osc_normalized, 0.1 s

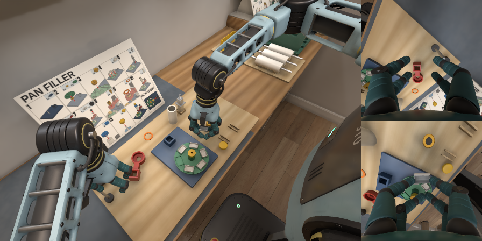R 385 -25 110, -5 8 -100, -88 -47 1, 26, tips 19 -20 131, 19 22 131, -19 14 129, -19 0 128. L 459 275 135, -1 0 -100, 78 62 -1, 43, tips 18 30 131, 19 -29 131, -19 -29 131, -19 29 131. Base. Camera 204 262 608, 43 -43 -79, -74 -67 -3

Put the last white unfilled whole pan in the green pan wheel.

[0.019, 0.103, 0.000, 0.017, -0.004, -0.197, 0.80, 0.000, 0.000, 0.000, 0.000, 0.000, 0.000, 0.000, 0.000, 0.000, 0.000, 0.000, 0.000, -0.001, 0.002, 0.000, 0.000, 0.000, 0.000, 0.22, 0.000, 0.000, 0.000, 0.000, 0.000, 0.000, 0.000, 0.000, 0.000, 0.000, 0.000, 0.000, 0.000, 0.000, 0.000]
